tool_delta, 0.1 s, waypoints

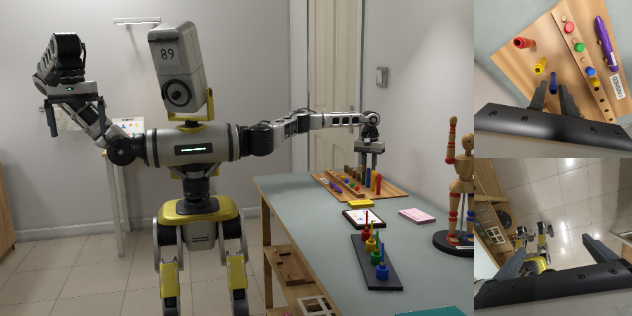R -414 162 1009, 0 100 0, -99 0 -13, 110. L 517 473 1576, 0 100 0, -79 0 61, 26. Base. Camera 559, -1 24 97, 100 5 0

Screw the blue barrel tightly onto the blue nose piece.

R500500500 L500500516500498500500
